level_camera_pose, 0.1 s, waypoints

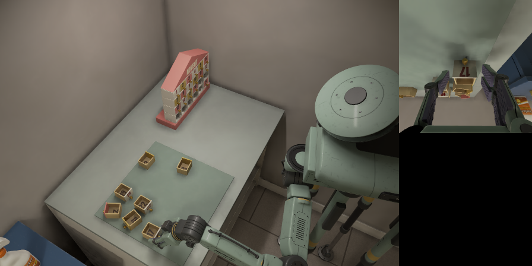R -165 1197 508, -55 79 27, -44 0 -90, 64. Base. Camera 1255, -1 76 65, 100 1 0
R459799377445579527456500410064 B500500500

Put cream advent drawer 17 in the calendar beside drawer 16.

R458804377445579526457500410064
